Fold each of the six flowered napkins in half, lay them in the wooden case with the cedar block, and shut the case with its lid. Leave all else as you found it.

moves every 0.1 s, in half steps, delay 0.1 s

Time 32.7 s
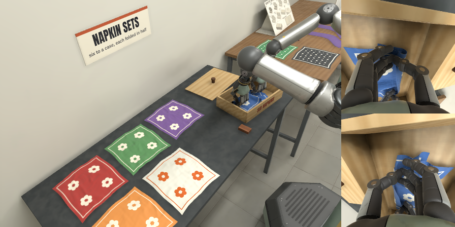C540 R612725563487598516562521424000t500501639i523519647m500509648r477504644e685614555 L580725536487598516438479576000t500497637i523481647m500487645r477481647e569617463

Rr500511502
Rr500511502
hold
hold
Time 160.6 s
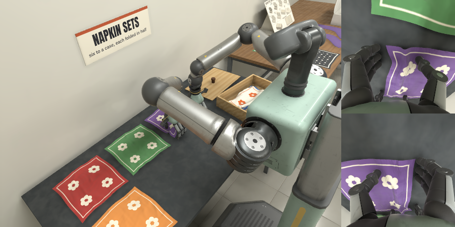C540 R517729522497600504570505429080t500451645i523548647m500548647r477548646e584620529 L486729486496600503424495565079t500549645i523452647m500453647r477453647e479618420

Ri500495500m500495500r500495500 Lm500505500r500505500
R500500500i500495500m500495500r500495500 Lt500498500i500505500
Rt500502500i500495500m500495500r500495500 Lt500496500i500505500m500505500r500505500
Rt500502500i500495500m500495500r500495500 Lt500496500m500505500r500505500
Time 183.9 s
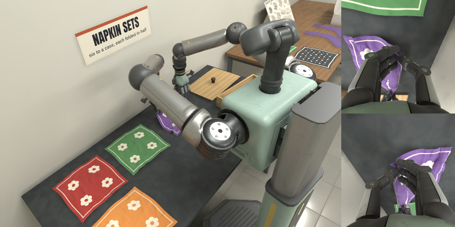C540 R500712545500600500566500424000t500492644i523507646m500510646r477507646e569616525 L465712513500600500430500572000t500508644i523493646m500491646r477494645e466615441

R505442496 L502442497500506500500
R503440495500498500500 L502440497500506500500
R505438493 L502438497500504500500
R506440492 L502440497500504500500
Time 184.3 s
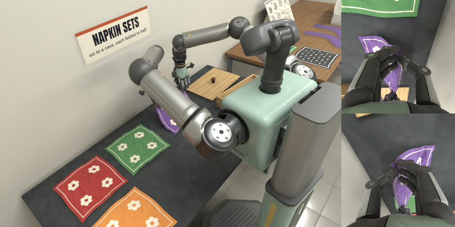C540 R500699545500600500566500425000t500492644i523507646m500510646r477507646e571610523 L465699513500600500433500575000t500508644i523493646m500491646r477494645e468609439

R507440493500502500500 L503440495
R509440491500504500500e500462478 L505440493500502500500
R510438490e501456474 L506438492500504500500
R511438488500502500500e502462477 L507440490e528460495
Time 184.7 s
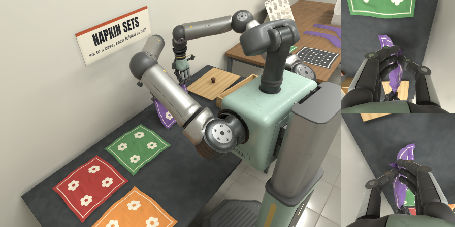C540 R502686544500600500565501424000t500492644i523507646m500510646r477507646e573602520 L465686512500600500435500576000t500508644i523493646m500491646r477494645e470602438

R512442486498502499500e502470480 L508440489500502500500e532456496
R513444485498502499500e503468475 L510442490e528464495
R513444485500502500500e507462473 L512444486498502499500e522472493
R515444481 L514446483e522470489
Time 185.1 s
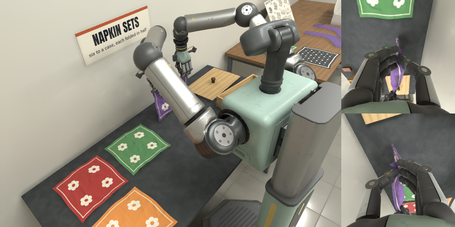C540 R504675541500600500564500423000t500492644i523507646m500510646r477507646e575593516 L466675511500600500436499577000t500508644i523493646m500491646r477494645e475593435

R519446477 L518446478e524462483
R522448476e516464474 L520448475e521466480
R523450474500502500500e518464471 L521450473
R524454473 L523454474
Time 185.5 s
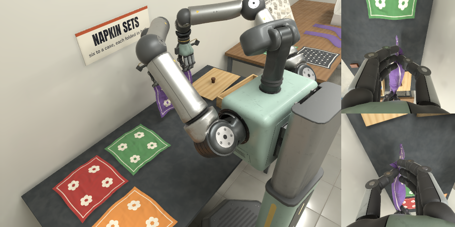C540 R508662537500600500563500423000t500492644i523507646m500510646r477507646e580584511 L470662506500600500437500577000t500508644i523493646m500491646r477494645e479584430

R520460475 L522460476500502500500e515474479
R517468480 L518468478e517472480
R514476483 L514476483e515480486
R511484488e505490486 L511484488
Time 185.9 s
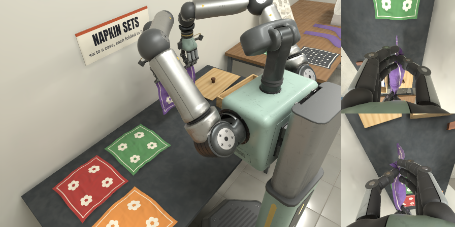C540 R511655532500600500563500422000t500492644i523507646m500510646r477507646e585578507 L474655502500600500437500578000t500508644i523493646m500491646r477494645e482578425

R507492493 L506490492
hold
R501498498
L501500498
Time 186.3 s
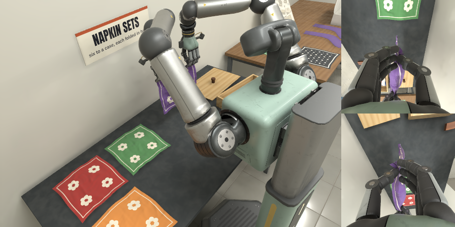C540 R513653531500600500563500422000t500492644i523507646m500510646r477507646e586577506 L475653500500600500437500578000t500508644i523493646m500491646r477494645e484577423

hold
hold
hold
hold
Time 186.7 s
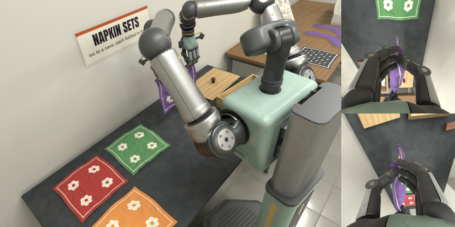C540 R512653531500600500563500422000t500492644i523507646m500510646r477507646e586577505 L475653501500600500437500578000t500508644i523493646m500491646r477494645e484577423

hold
hold
hold
hold
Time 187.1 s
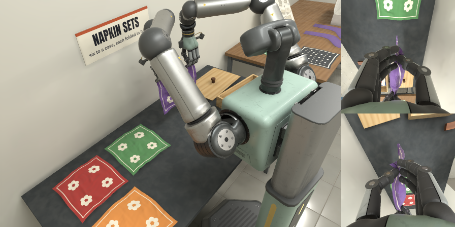C540 R512653531500600500563500422000t500492644i523507646m500510646r477507646e586577506 L475653501500600500437500578000t500508644i523493646m500491646r477494645e484577423

B499497500
B498491500
B495482500
B492472500
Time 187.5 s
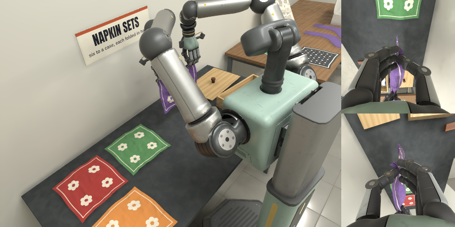C540 R514653531500600500563500422000t500492644i523507646m500510646r477507646e588577506 L476653501500600500437500578000t500508644i523493646m500491646r477494645e485577424

B489463500
B487456500
B485450500
B484445500
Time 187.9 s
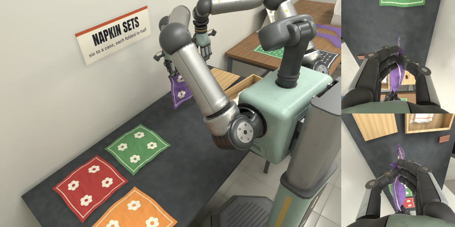C540 R528653537500600500563500422000t500492644i523507646m500510646r477507646e602577512 L491653507500600500437500578000t500508644i523493646m500491646r477494645e500577430

B483441500
B482437499
B481434499
B481434500
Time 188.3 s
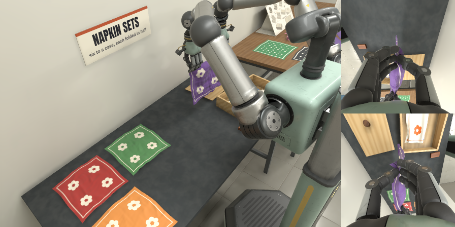C540 R552653548500600500563500422000t500492644i523507646m500510646r477507646e627577522 L515653517500600500437500578000t500508644i523493646m500491646r477494645e524577440

B481434500
B482437500
B482440500
B484445500
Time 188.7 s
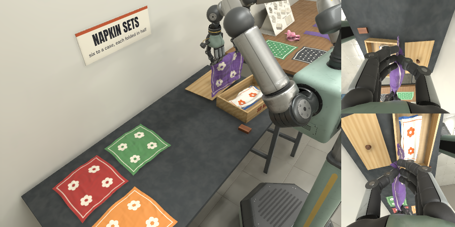C540 R584653561500600500563500422000t500492644i523507646m500510646r477507646e654577534 L547653531500600500437500578000t500508644i523493646m500491646r477494645e552577452

B485450499
B487456499
B489464500
B492472500
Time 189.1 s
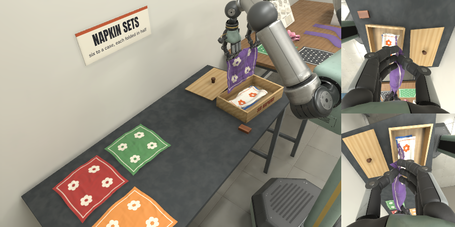C540 R605653569500600500563500422000t500492644i523507646m500510646r477507646e676577543 L567653539500600500438500578000t500508644i523493646m500491646r477494645e573577461

B495480500
B497490500
hold
hold
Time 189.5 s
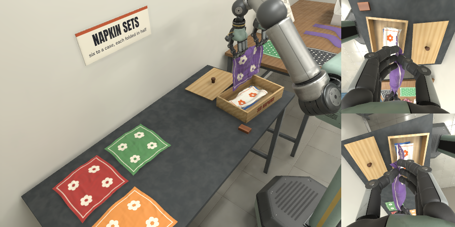C540 R611653572500600500563500422000t500492644i523507646m500510646r477507646e684577546 L574653542500600500437500578000t500508644i523493646m500491646r477494645e582577464

hold
hold
hold
hold
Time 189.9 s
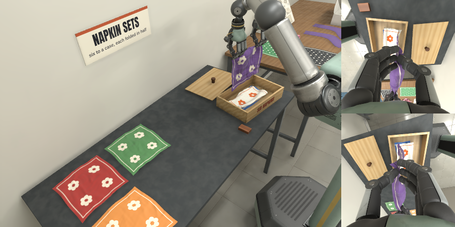C540 R610653572500600500563500422000t500492644i523507646m500510646r477507646e684577546 L573653541500600500437500578000t500508644i523493646m500491646r477494645e582577464

hold
hold
hold
hold
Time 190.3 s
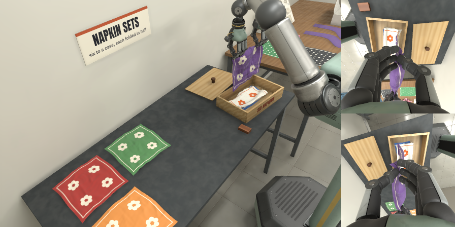C540 R611653572500600500563500422000t500492644i523507646m500510646r477507646e684577546 L573653541500600500437500578000t500508644i523493646m500491646r477494645e582577464

R500502500 L500502500
R496506502 L496506502
R494510505 L494510505
R493514507 L493514507
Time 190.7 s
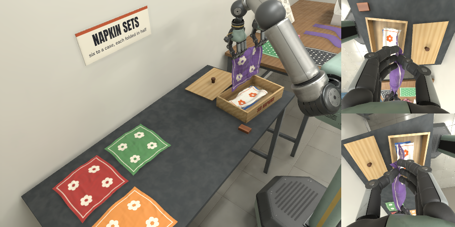C540 R610654572500600500563500422000t500492644i523507646m500510646r477507646e684577546 L573654542500600500437500578000t500508644i523493646m500491646r477494645e581577464

R491518506 L493518507
R491522506 L493522507
R493526507 L493526507
R494530505 L494530505
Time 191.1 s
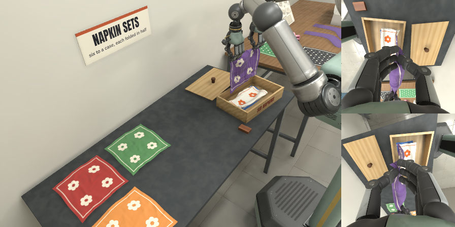C540 R608658574500600500563500422000t500492644i523507646m500510646r477507646e681580548 L571658544500600500438500578000t500508644i523493646m500491646r477494645e580579467

R498534503 L496534502
R499536502 L497536500
R501536498 L502536497
R505534493 L506534495
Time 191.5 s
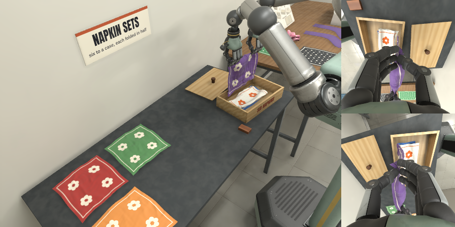C540 R607665575500600500563500422000t500492644i523507646m500510646r477507646e680583551 L569665545500600500438500578000t500508644i523493646m500491646r477494645e577583468

R512530486 L512530486
R518528478 L517528480
R520528475 L520528475
R519528477 L520528475
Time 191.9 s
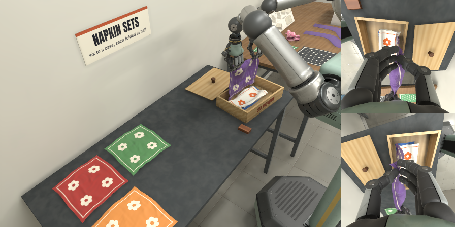C540 R609673572500600500563500422000t500492644i523507646m500510646r477507646e683586555 L572673542500600500438500578000t500508644i523493646m500491646r477494645e572586467

R518526478 L518526478
R518526478 L518526478
R519526479 L518526478
R519524477 L519526477
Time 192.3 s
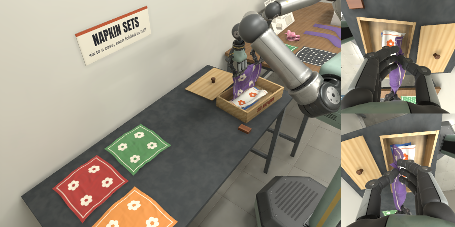C540 R612679568500600500563500422000t500492644i523507646m500510646r477507646e686588559 L575679538500600500438500578000t500508644i523493646m500491646r477494645e568588464

R519524477 L520524475
R519526477 L518524474
R520526475 L520526475e491506496
R519524477 L519526477
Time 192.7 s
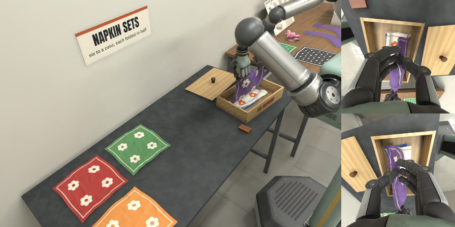C540 R617685563500600500563500422000t500492644i523507646m500510646r477507646e689590562 L579685533500600500438500578000t500508644i523493646m500491646r477494645e564590461

R520522478e507504505 L519522477
R522522476 L520522475
R521522473 L521522473
R520522475 L521522473
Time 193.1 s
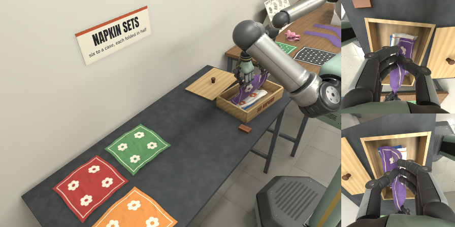C540 R621691558500600500563500422000t500492644i523507646m500510646r477507646e692591564 L583691528500600500438500578000t500508644i523493646m500491646r477494645e562591460

R520522475 L520522475
R520520475 L520520475
R519518477 L519516477
R517514480 L518514478
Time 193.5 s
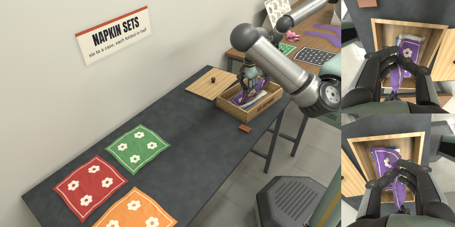C540 R625696553500600500563500422000t500492644i523507646m500510646r477507646e693593566 L588695522500600500438500578000t500507644i523493646m500491646r477494645e560593459

R514510483 L514512483
R513508485 L512510486
R511508488 L509508487
R509506491 L507504490
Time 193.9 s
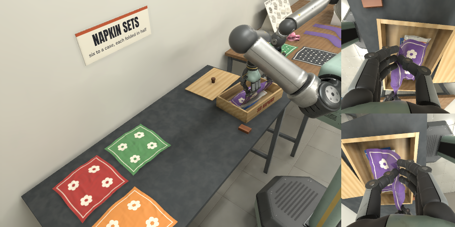C540 R628698549500600500563500422000t500492644i523507646m500510646r477507646e694594567 L590698519500600500438500578000t500508644i523493646m500491646r477494645e559594458

hold
hold
hold
R499502502502500501500 L500502503
R495506507 L497506508502498501500
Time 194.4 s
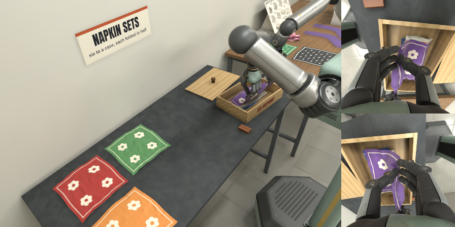C540 R628699549500600500563500422000t500492644i523507646m500510646r477507646e694595567 L591699518500600500438500578000t500507644i523493646m500491646r477494645e558595458

R494510513503500502500 L494510513503498502500
R492512519 L490514518503500502500e506504516
R488516524505500503500 L487516522504500505500
R487520525505500503500 L486518524504500505500
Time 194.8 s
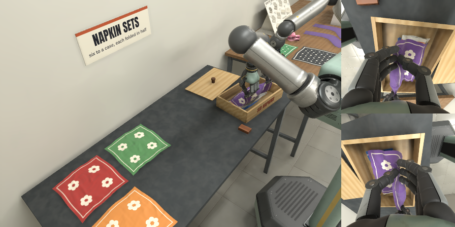C540 R626701552498600502563502422000t500492644i523507646m500510646r477507646e693596568 L589702522498600502437498578000t500508644i523493646m500491646r477494645e559595460

R487520525505500503500 L484520526505500503500
R484520526505500503500 L484522526505500503500
R484520526507500505500 L484520526507500505500
R486520524505500506500e489510502 L487520525507500505500
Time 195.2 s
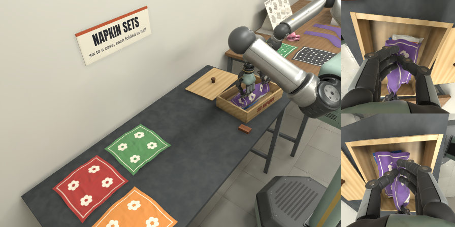C540 R623706558496600505562507422000t500492644i523507646m500510646r477507646e691599569 L585706528495600505437493578000t500508644i523493646m500491646r477494645e560598464

R486520524504500505500 L486520524505500503500
R484520526505500503500 L486522524505500503500
R486522524505500503500 L484524523507500505500
R484524523505500503500 L484522523505500503500
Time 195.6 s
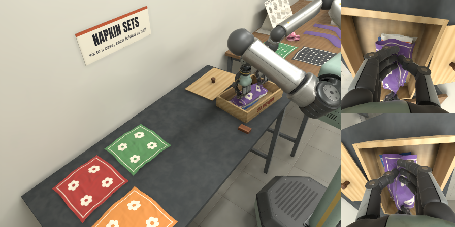C540 R619711564493599509562511423000t500492644i523507646m500510646r477507646e688601570 L582711534493599509438489577000t500508644i523493646m500491646r477494645e560601468

R485524521507500505500 L485522521505500503500
R485524521 L485524521505500503500
R487522518504500505500 L487522518505500503500
R490518515 L490518515503500502500
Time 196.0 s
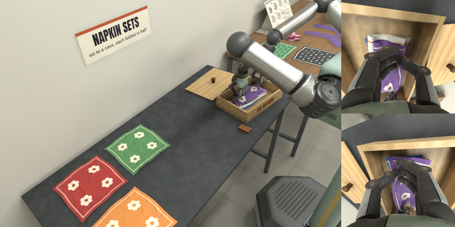C540 R616717569491599512562515423000t500492644i523507646m500510646r477507646e685605571 L578717539490599512438485577000t500508644i523493646m500491646r477494645e560605471

R493514510503500502500 L493514510503500502500
R495508507 L495510507
R498504503
hold
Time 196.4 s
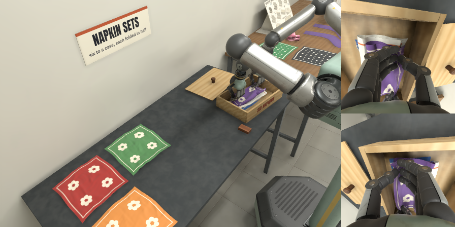C540 R614720572489598514562518423000t500492644i523507646m500510646r477507646e684608571 L577720541489599513438483577000t500508644i523493646m500491646r477494645e560608473

L501498498
R502498497
hold
hold
R500498497
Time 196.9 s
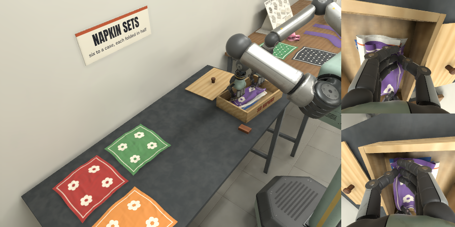C540 R614720572489598514562518423000t500492644i523507646m500510646r477507646e684608571 L576720541489598514438483577000t500508644i523493646m500491646r477494645e560608473

L500498497
hold
hold
hold
Lt500516501i500497501m500500501r500497501
